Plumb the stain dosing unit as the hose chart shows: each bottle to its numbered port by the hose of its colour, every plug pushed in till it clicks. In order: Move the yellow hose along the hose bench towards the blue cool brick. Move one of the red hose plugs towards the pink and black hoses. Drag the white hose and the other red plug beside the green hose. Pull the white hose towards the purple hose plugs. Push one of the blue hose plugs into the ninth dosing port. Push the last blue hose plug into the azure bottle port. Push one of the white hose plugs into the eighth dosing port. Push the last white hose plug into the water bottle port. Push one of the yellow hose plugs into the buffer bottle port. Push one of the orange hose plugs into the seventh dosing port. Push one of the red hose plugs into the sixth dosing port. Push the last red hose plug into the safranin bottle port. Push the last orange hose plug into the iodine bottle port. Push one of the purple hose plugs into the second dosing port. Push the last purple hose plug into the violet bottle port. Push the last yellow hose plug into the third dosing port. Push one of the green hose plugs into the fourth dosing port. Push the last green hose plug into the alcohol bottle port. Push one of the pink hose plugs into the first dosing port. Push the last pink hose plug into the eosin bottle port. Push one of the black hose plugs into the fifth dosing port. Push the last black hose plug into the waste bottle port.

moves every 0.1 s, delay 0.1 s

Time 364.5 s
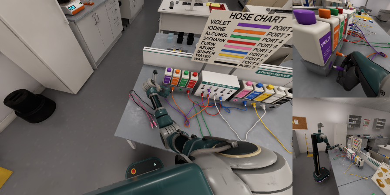C556 R536666376513588546597499474002t518535606i518558608m507545562r490543556l478542551e528627280 E485556

R501499506
R501499505
R501498503
Rt501507496i502492495
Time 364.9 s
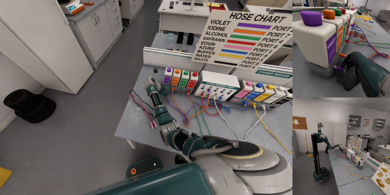C556 R537666379513588546597499474002t517535606i518558608m507545562r490543556l478542551e528626283 E485556

Rt502509496i502490494
Rt502511495i502489493
Rt502512494i502487492
Rt502514493i503486492
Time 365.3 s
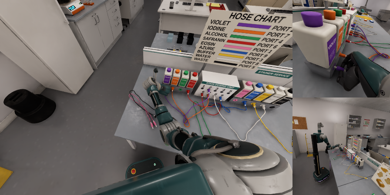C556 R537666379513588546597499474001t517535605i518558608m507545562r490543556l478542551e528625284 E485556

Rt502515492i502485490
R498498501501499500500i499484489
Rt504515492
Ri503485490
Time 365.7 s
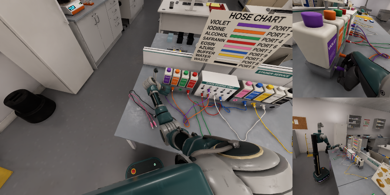C556 R537666379513588546597500474001t516536605i519558608m507545562r490543556l478542551e528625283 E485556

Rt505518489i504482488
R499497500500501500500t505524483i505477482
R499495500500502500500t505525483
R499495501500504500500t505526482i506475481
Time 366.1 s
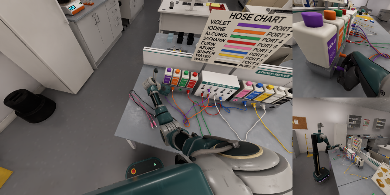C556 R537665379513588546597500474001t517536605i518558607m507545562r490543556l478542551e528625283 E485556

R499496503500505500500
R499496505501506500500
R500496507501507500500
R500496509501507500500
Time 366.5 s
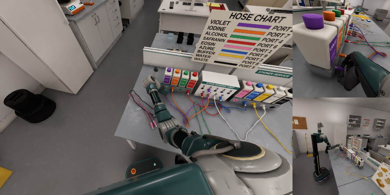C556 R537665380515588545595500468000t515537606i518558608m507545562r490543556l478542551e527624286 E485556

R499496509500507499500
R500496509501505499500
R501496509501503500500
R501497509
